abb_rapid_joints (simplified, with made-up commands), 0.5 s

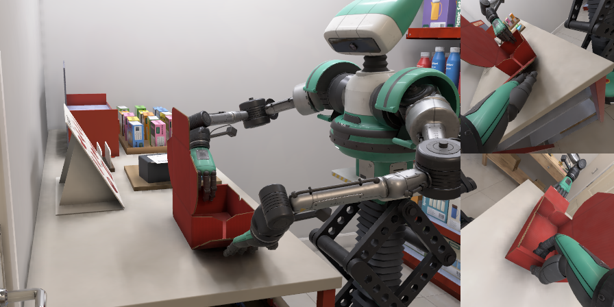R joints 63 50 -64 99 95 -68 -45, 466 -123 934, 1 -4 -100, 8 100 -4, 4, tips 15 36 124, 24 54 124, 6 55 123, -10 43 57, -21 40 53. L joints 61 63 -64 73 116 -80 -89, 475 343 897, -1 -2 -100, 2 100 -2, 29, tips 55 -104 74, 27 -143 97, 4 -153 102, -18 -145 97, -39 -121 88. Torso joints 296. Base. Camera 840 1270 1379, -29 -93 -22, -95 30 1
T_ROB_R: MoveAbsJ [63.2,50.3,-64.4,99.3,94.7,-67.5,-45.4], v10, fine, tool0;
T_ROB_R: g_MoveTo 3.8;
T_ROB_R: Set_thumb [15.2,35.9,123.5];
T_ROB_R: Set_index [24.3,54.0,124.1];
T_ROB_R: Set_middle [6.1,55.3,123.4];
T_ROB_R: Set_ring [-9.7,42.6,57.1];
T_ROB_R: Set_little [-21.2,39.9,53.2];
T_ROB_L: MoveAbsJ [61.1,62.7,-64.1,73.4,116.0,-79.7,-89.4], v10, fine, tool0;
T_ROB_L: g_MoveTo 29.4;
T_ROB_L: Set_thumb [55.3,-103.8,74.4];
T_ROB_L: Set_index [27.1,-143.4,96.7];
T_ROB_L: Set_middle [4.0,-153.0,101.6];
T_ROB_L: Set_ring [-17.6,-145.0,97.4];
T_ROB_L: Set_little [-39.2,-120.7,88.1];
Set_torso [295.7];
Set_base [0.0,0.0,0.0];

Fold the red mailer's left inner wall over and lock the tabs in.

T_ROB_R: MoveAbsJ [62.9,50.1,-64.5,98.8,95.0,-67.5,-46.0], v10, fine, tool0;
T_ROB_R: g_MoveTo 0.0;
T_ROB_R: Set_thumb [18.2,63.1,111.7];
T_ROB_R: Set_index [21.2,42.2,118.9];
T_ROB_R: Set_middle [5.4,45.0,118.2];
T_ROB_R: Set_ring [-10.7,43.6,56.1];
T_ROB_R: Set_little [-21.2,40.9,51.2];
T_ROB_L: MoveAbsJ [61.8,62.6,-62.5,80.7,116.5,-78.4,-81.7], v150, fine, tool0;
T_ROB_L: g_MoveTo 29.2;
T_ROB_L: Set_thumb [55.3,-103.8,74.5];
T_ROB_L: Set_middle [4.0,-154.0,101.6];
T_ROB_L: Set_ring [-17.6,-144.6,97.6];
T_ROB_L: Set_little [-39.5,-122.4,85.5];
Set_base [0.0,0.1,0.0];
